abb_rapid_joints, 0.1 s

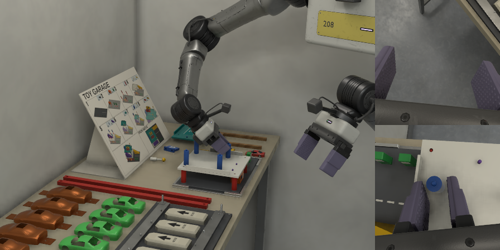R joints 24 62 -70 100 101 -69 -115, 254 -301 96, -50 49 -71, 70 71 0, 25. L joints 5 6 -5 125 14 -95 -8, 466 198 262, 54 -19 -82, -34 -94 0, 94. Torso joints 581. Base. Camera 1451 893 724, -62 -72 -31, -76 65 2
T_ROB_R: MoveAbsJ [23.9,62.0,-69.6,99.6,100.5,-69.0,-115.5], vmax, fine, tool0;
T_ROB_R: g_MoveTo 25.0;
T_ROB_L: MoveAbsJ [5.1,6.4,-5.0,125.1,14.2,-94.8,-7.7], vmax, fine, tool0;
T_ROB_L: g_MoveTo 94.0;
Set_torso [581.3];
Set_base [0.0,0.0,0.0];

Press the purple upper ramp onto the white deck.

T_ROB_R: MoveAbsJ [24.3,64.9,-68.6,102.2,101.9,-70.1,-115.3], vmax, fine, tool0;
T_ROB_L: MoveAbsJ [5.1,6.3,-5.0,125.1,14.2,-94.7,-7.7], vmax, fine, tool0;
Set_base [0.0,0.2,0.0];
